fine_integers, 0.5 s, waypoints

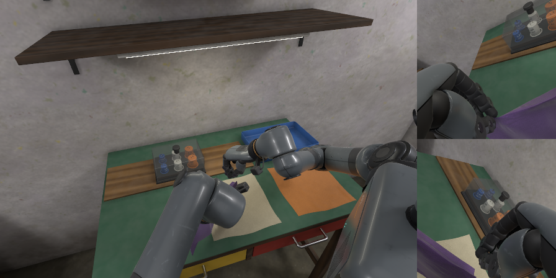R 458 -87 178, 7 1 -100, 100 0 7, 0, tips 16 48 120, 24 55 124, 6 51 122, -14 43 56. L 456 119 180, 8 0 -100, -100 1 -8, 0, tips 17 -44 121, 24 -56 125, 6 -53 123, -14 -43 57. Base. Camera 185 344 715, 52 -60 -61, -77 -63 -4
45805,-8692,17820,21876,21849,891,0,1625,4814,12027,2419,5475,12425,560,5093,12192,-1353,4251,5635,45620,11950,18028,-21762,21908,-847,0,1677,-4419,12100,2431,-5622,12475,560,-5312,12257,-1353,-4251,5651,0,0,0

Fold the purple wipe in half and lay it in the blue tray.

45784,-8686,17832,21870,21845,902,0,1960,6347,11278,2317,4249,11908,560,4456,11826,-1342,4255,5627,45602,11902,18037,-21747,21919,-863,0,2002,-6099,11290,2332,-4237,11891,560,-4512,11822,-1342,-4255,5642,2,1,-3047
